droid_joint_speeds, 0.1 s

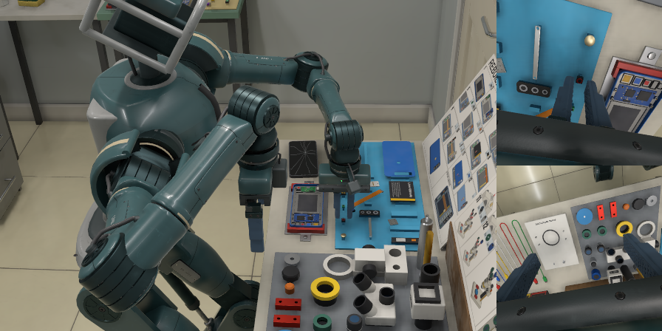R joints 150 75 -109 126 -53 112 -124, 270 -306 327, 0 0 -100, -1 100 0, 110. L joints 72 30 -84 107 -106 91 -14, 407 79 37, 0 1 -100, -100 0 0, 16. Torso joints 334. Base. Camera 397 -1193 1061, -13 81 -57, 99 11 -6

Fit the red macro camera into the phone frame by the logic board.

[0.00, 0.00, 0.00, 0.00, 0.00, 0.00, 0.00, 0.00, -0.03, -0.01, -0.02, -0.02, -0.04, -0.03, -0.01, 0.85, 0.000, 0.000, 0.000, 0.00]
